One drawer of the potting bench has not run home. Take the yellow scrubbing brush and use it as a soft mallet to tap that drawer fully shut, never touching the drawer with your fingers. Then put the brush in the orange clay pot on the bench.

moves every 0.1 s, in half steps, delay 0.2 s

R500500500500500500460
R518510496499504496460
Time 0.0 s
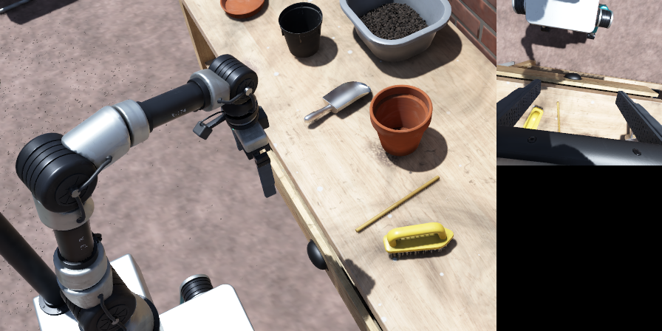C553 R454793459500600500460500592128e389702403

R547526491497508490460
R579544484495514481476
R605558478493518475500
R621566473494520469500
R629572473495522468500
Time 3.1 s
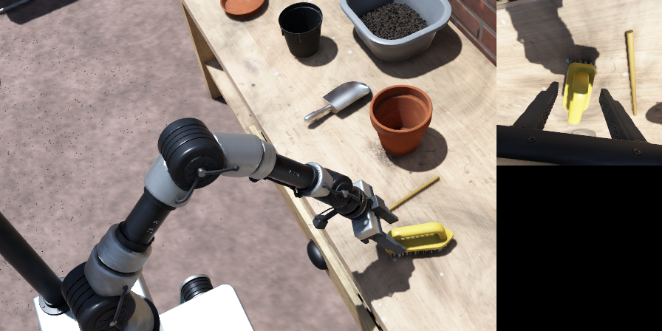C553 R528859448550587504493500600070e435732428

R500502500500500500460
R500500500500500500460
R500500500500500500460
R500500500500500500460
R500500500500500500474
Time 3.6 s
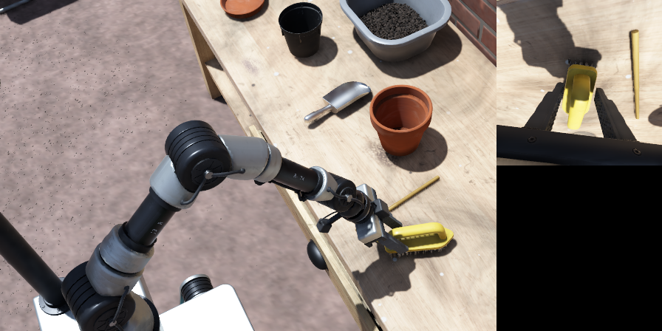C553 R529861448550587504492500600042e437734428

hold
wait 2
R488470501497496500500
R471440502493490501500
R448412508486480501500
R429404513477470503500
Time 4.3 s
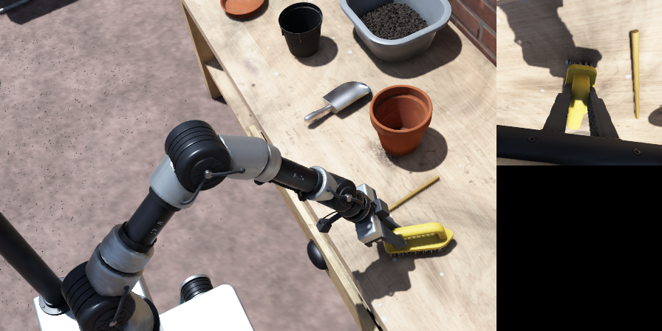C553 R529860448550587504492500600026e436734428

R417414517472464504500
R412426518468460505500
R414440517467460503500
R416450516467460503500
R417460514467460503500
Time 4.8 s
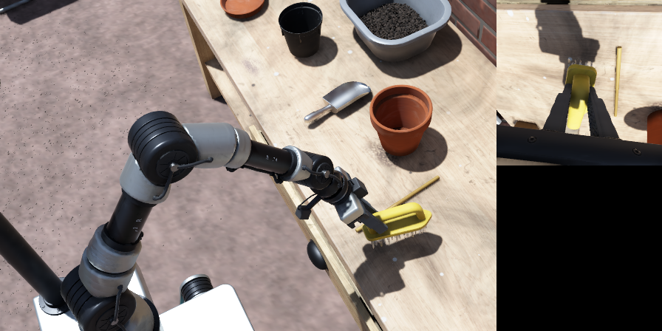C553 R516844450548588501473514595026e423720425

R417466512466460502500
R419472510466460502500
R421476509467460500500
R423482509467460500500
R425486508466460499500
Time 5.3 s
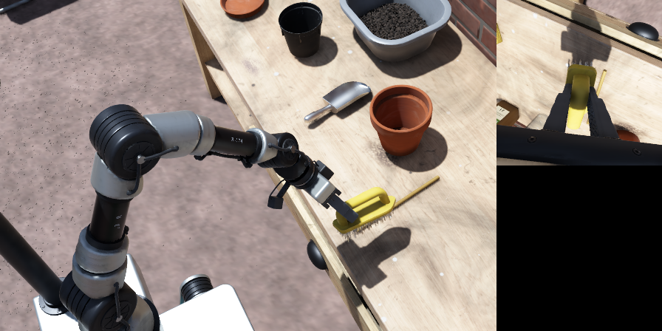C553 R499836452548588494448534579026e410713424

R426490510466460499500
R428494509466460499500
R431498509466460499500
R432502508466460499500
R433506509466460496500
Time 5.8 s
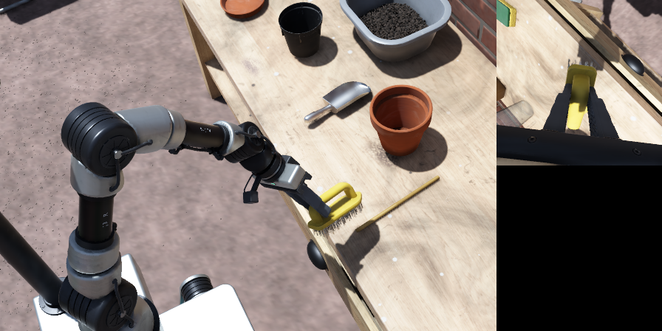C553 R484833454551585487430549552026e400709424

R436510510466460496500
R437516511466460496500
R440522511466460496500
R441526513466460496500
R441530513466460496500
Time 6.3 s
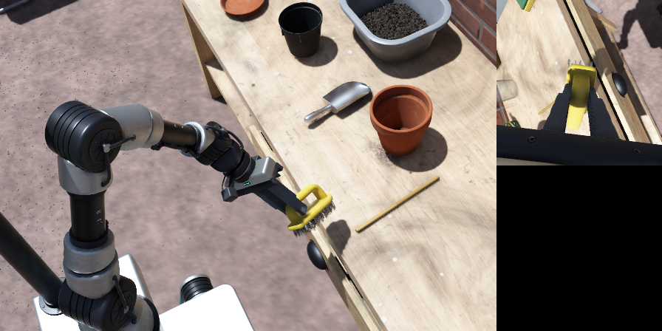C553 R471834456557580483422559518026e394709426

R444536513466460496500
R448542515468460495500
R453546514468460495500e495528555
R455550517468460495500e494534561
R460554517466460496500
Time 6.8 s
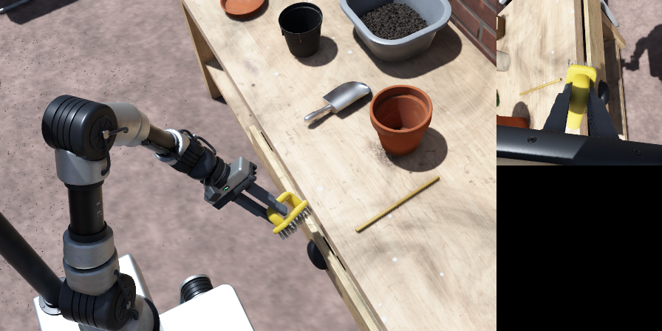C553 R460841458564574482424562483026e391711433

R462560520466460496500
R466564522466460496500
R469566522468460495500
R475568523468458495500
R479570525468458495500
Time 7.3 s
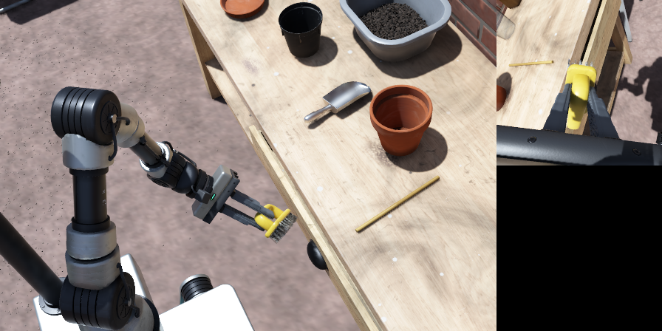C553 R452851461572568484435557449026e389720447

R483572526468458495500
R485574527468460495500
R488574530469458494500
R490576533469458494500
R492574535471458492500
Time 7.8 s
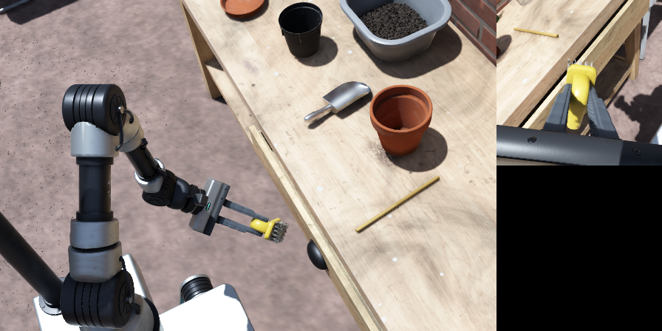C553 R448865466578562491456544422026e386734462

R494574538471456492500
R495572539472456494500
R495570542474456493500
R493568543475456491500
R492566547477454490500
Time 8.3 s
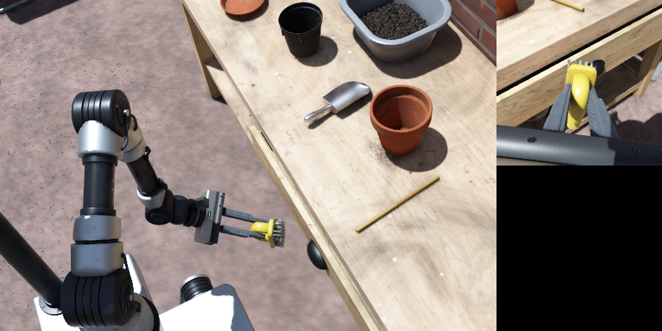C553 R446880473582557502483528406026e382752474

R491562550476454489500
R488558553477454487500
R485550552480456488500e462572517
R481544550481458489500e459564512
R479534545485462491500
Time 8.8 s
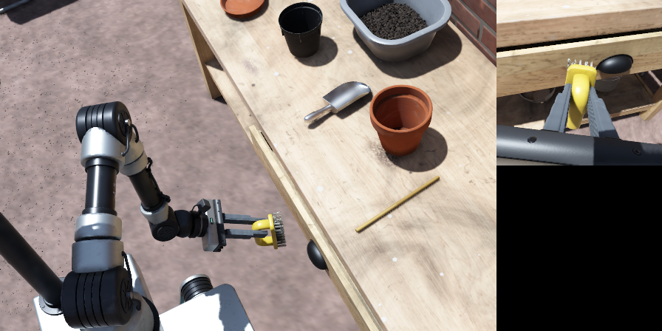C553 R445893483583553518514511402026e376769480

R478524537489470493500
R483514524495480497500
hold
R495502504
R498500501
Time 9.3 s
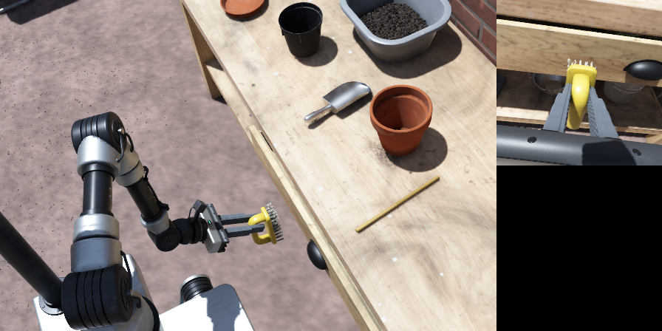C553 R441900491580550533538501407026e370778481

hold
R500500500499500498500
hold
hold
hold
R530498512500498500500
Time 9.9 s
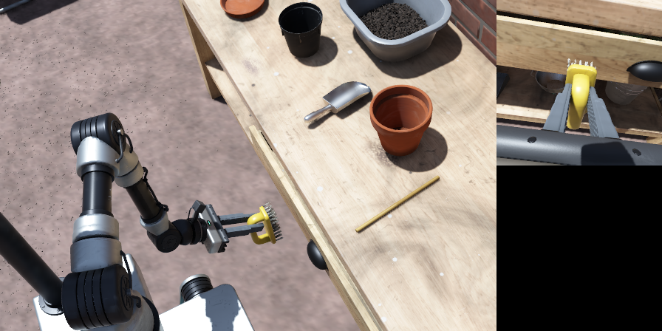C553 R440900491580550534540500408026e369779481

R558500525501498502500
R584500536
R592500539
R595498540
R586498534
R548494518
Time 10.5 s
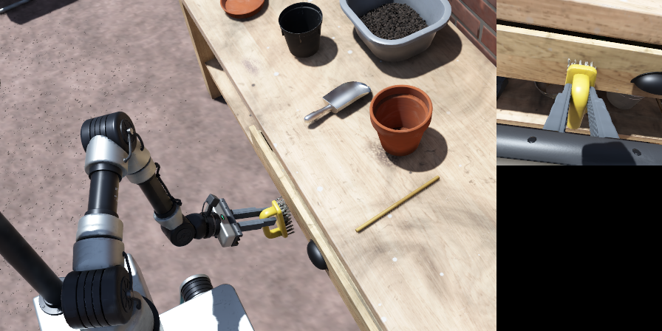C553 R451900496579551535540500408026e376779482

R488496494e483500501
R431498470e456500502
R420500466e446500502
R476500489
R543500519
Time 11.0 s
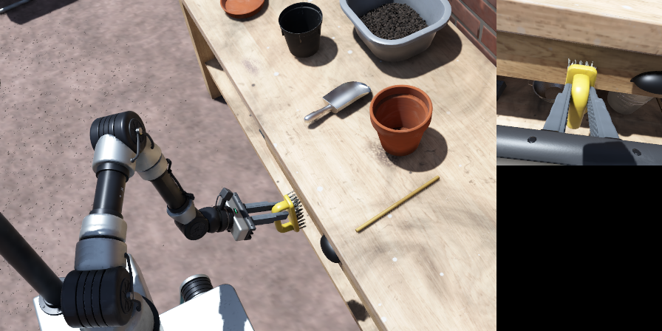C553 R456900498579551535540501409026e379779482

R601500540
R616500546
R563498525
R499494498
R444496478e464498503
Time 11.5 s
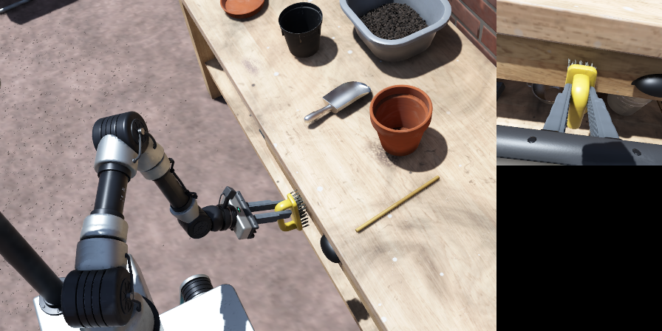C553 R461901501579551535540500408026e383780481

R421498468e450498504
R471500489e474502503
R541500516
R597500539
R616498546
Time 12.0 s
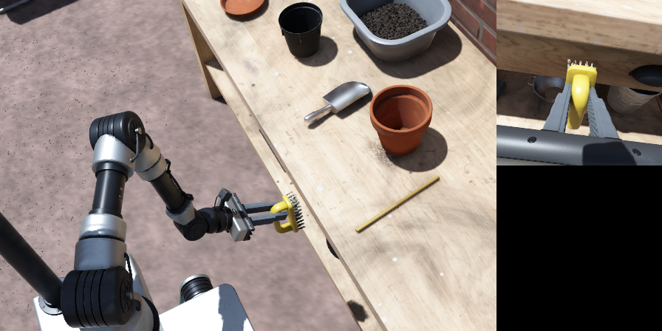C553 R456900499579551535540501409026e380779482

R588498535
R552494520
R484500492
R447496478
R439498474
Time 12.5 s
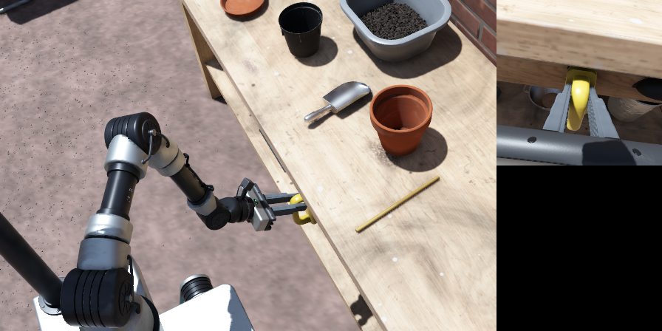C553 R471901505578551535540500408026e389780481

R448500480
hold
R493500498
hold
hold
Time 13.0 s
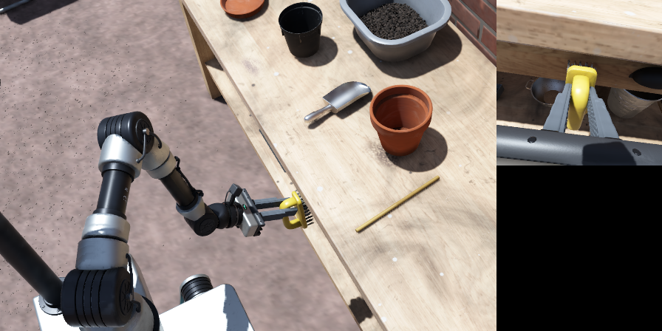C553 R463900501579551535540501408026e385779481

R472490487497500500500e477488500
R443478473494500502500e460468498
R414460456485502504500e438436493
R405440445475506507500e430404482
R415416444469508509500e433372466
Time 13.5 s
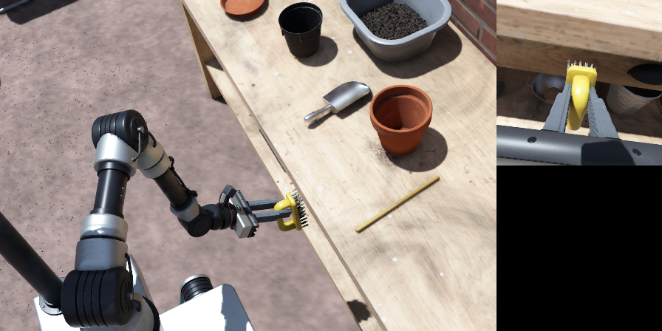C553 R458899499578552534540499409026e382778481

R434392452467510510500e442350449
R463374463472512509500e459344435
R489364476479514509500e476348425
R513360484485514507500e491360418
R531360491491516505500
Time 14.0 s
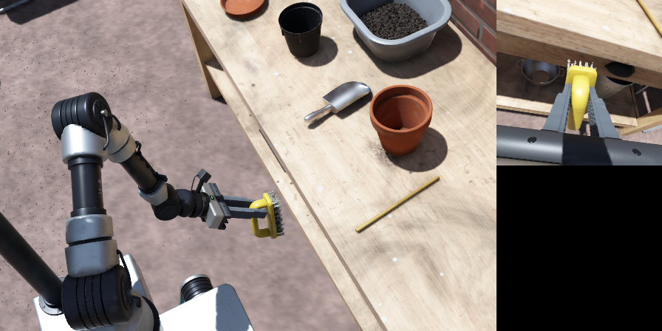C553 R445880490577561519536483408026e370754474

R547364498497516502500
R560366501503516500500
R572372507506516501500
R581376512507516499500
R590384518509516498500
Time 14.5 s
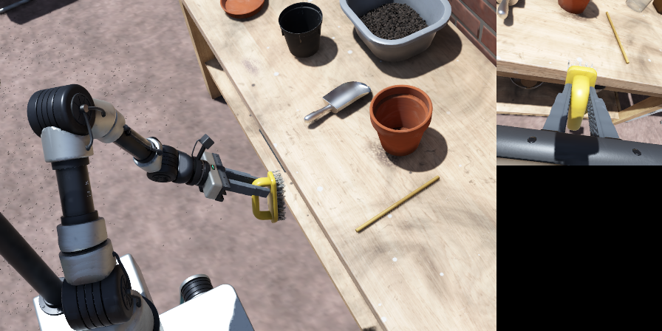C553 R452853489576564508527480406026e372729458

R595390524510514497500
R600394530510512497500
R606398534512510496500
R609402539512506496500
R612408542513504494500
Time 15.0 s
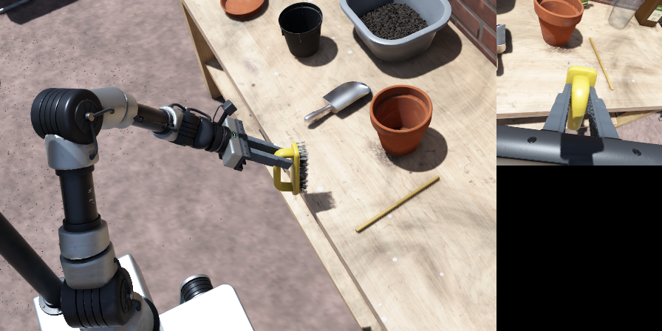C553 R470831493577564504517486402026e381718446

R614412545512502493500
R616416546511502491500
R618420550511502491500
R619422551510500490500
R622428554510498490500
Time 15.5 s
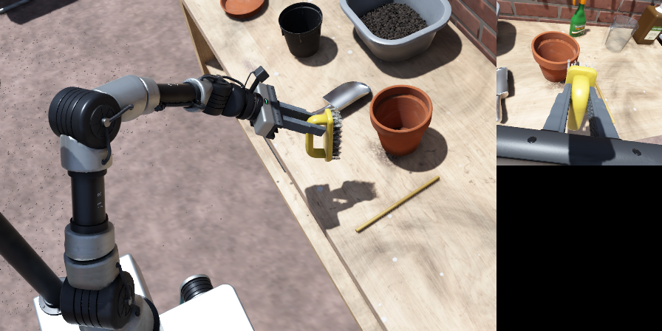C553 R492814502579561507513494401026e390717443

R624436557509496488500
R625446562509496488500
R626456563509496488500
R620474566507496489500
R614492563505496491500
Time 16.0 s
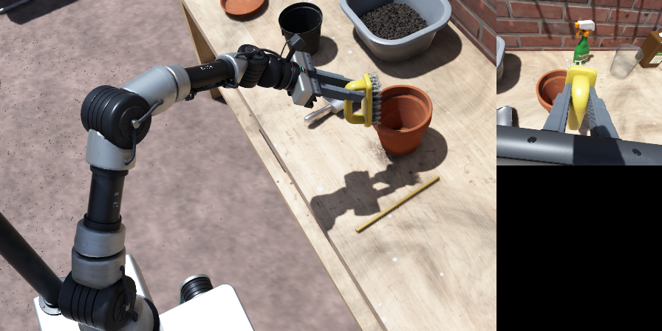C553 R516801513583555511514499401026e401723447

R594510558
R572520550
R544518534502498496500
R522512518
hold
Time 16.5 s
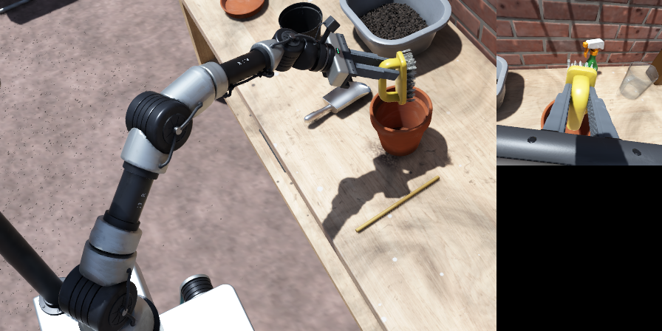C553 R536800525585551513515501401026e416738453

hold
hold
hold
R500530500
R501564502
R501600502
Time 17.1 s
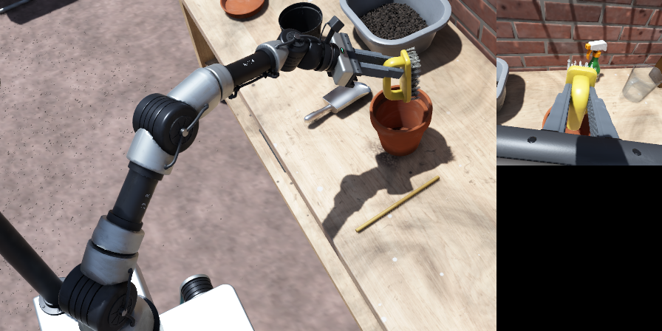C553 R538801526585550514516501401026e419742455

R501616502498500501500
R500624500
R500626500e499570541
R501616502e497568538
R500600500e499562531
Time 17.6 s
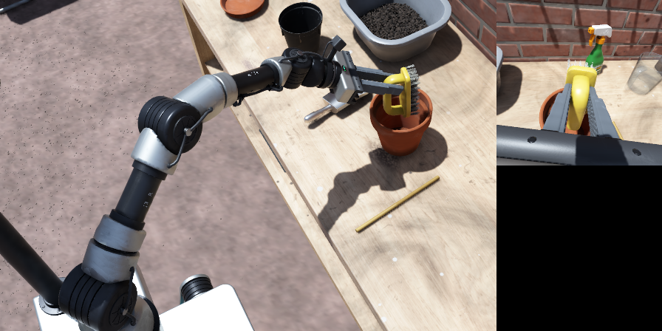C553 R538819527585551514516501401026e419749460

R500574500e500548523
R500552500e502536516
R500530500e500522510
Re501510504
hold
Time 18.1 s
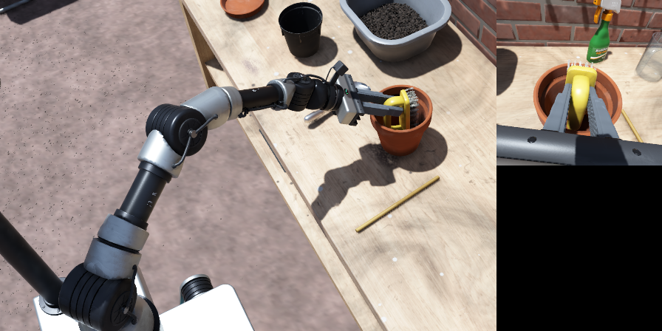C553 R538837527585551514516500401026e419761466

hold
hold
R501500502501500502514
hold
R502500499
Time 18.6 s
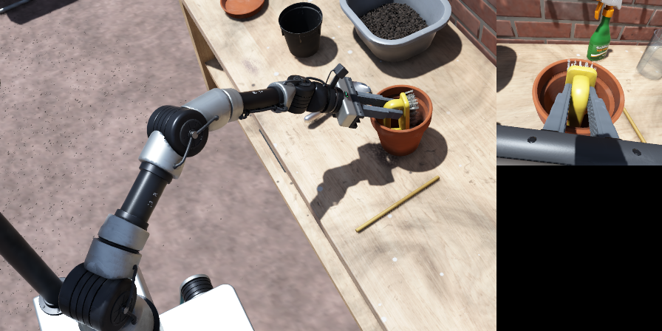C553 R538839527585551514516500401026e419762466

hold
R499498498
R486486498
R469470496
R445448492
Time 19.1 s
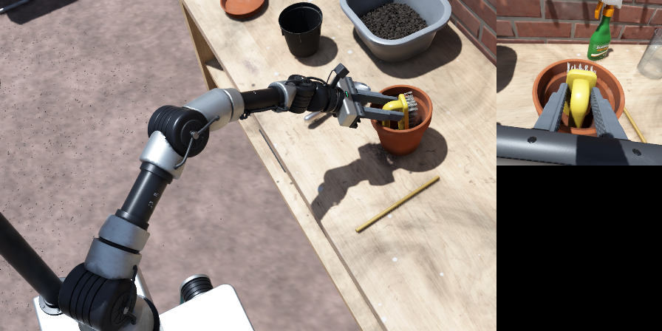C553 R538839527585552514516501401040e419761466

R426428490
R416416487
R410414487
R418420486500502500500
R427430489
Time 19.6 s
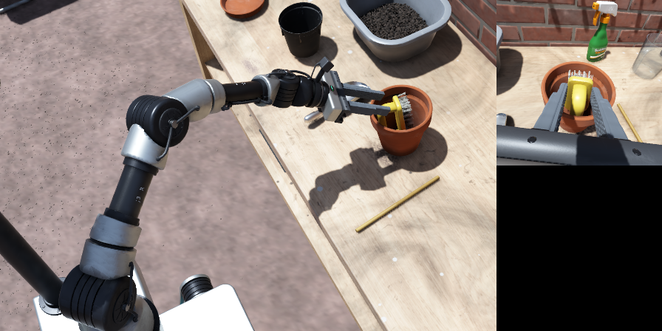C553 R528829525585551514516501401040e410749465

R450452491
hold
hold
hold
hold
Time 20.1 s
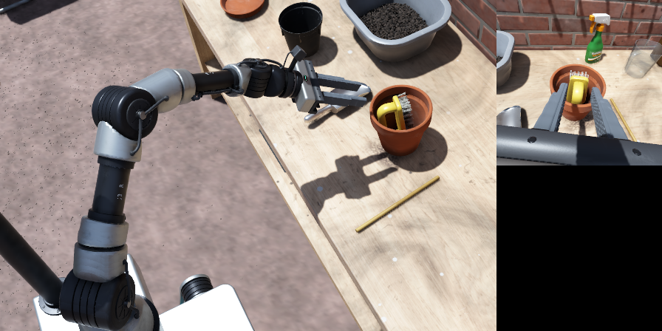C553 R515817523585551514516501401040e400736461

hold
hold
hold
hold
hold
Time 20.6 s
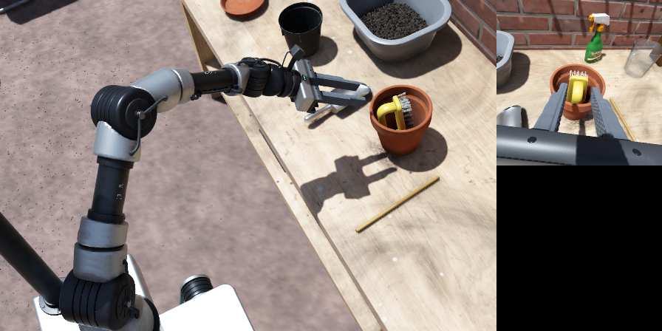C553 R515816523585551514515501401040e399736460

hold
hold
hold
hold
hold
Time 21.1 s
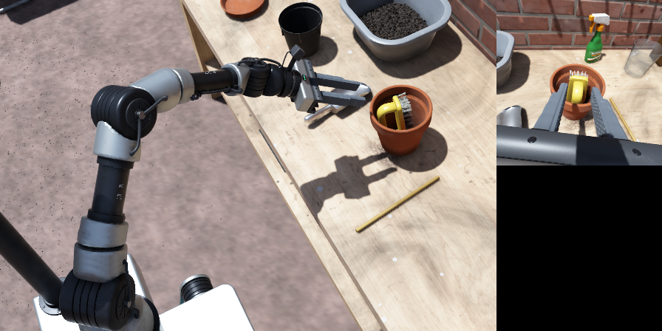C553 R515816523585551514515501401040e399736460

done
